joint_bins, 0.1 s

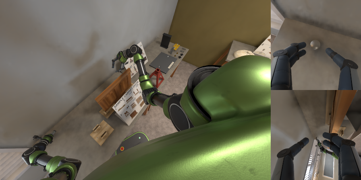R joints 11 30 88 54 -79 167, 675 -160 373, -1 63 -77, -91 -33 -27, 36, tips 0 -27 146, 12 26 146, -12 26 147. L joints 51 13 63 54 -66 44, 511 586 53, 46 34 -82, 59 -80 0, 51, tips 0 35 146, 12 -34 147, -12 -34 147. Torso joints 730. Base. Camera 93 -32 960, 45 -25 -86, -48 -88 0

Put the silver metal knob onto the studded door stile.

128 128 128 128 128 128 72 128 128 128 128 128 128 128 128 128 128 132 119 130 131 124 105 128 128 128 128 128 128 128 128 128 128 128 128 128
